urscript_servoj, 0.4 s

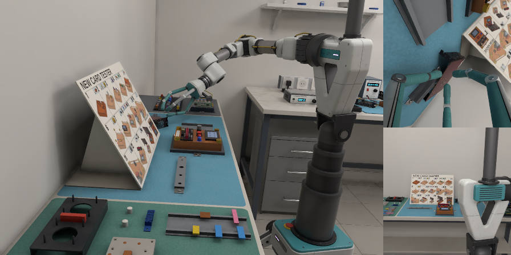R joints 90 71 -99 116 -139 25 -127, 654 -195 58, 78 39 -49, 47 15 87, 25, tips 0 -19 199, 16 9 200, -16 9 200. Torso joints 295. Base. Camera 819 1062 398, -20 -93 -31, -98 19 6
servoj([1.5778, 1.2441, -1.7246, 2.0207, -2.4216, 0.4439, -2.2247])
rq_move(219)
set_thumb([0.000, -0.019, 0.199])
set_index([0.016, 0.009, 0.200])
set_middle([-0.016, 0.009, 0.200])
set_torso([0.295])
set_base([0.000, 0.000, 0.0000])

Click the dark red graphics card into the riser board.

servoj([1.5612, 1.2160, -1.7171, 1.9936, -2.4432, 0.4414, -2.2108])
set_thumb([0.000, -0.018, 0.199])
set_base([0.000, 0.000, -0.0002])
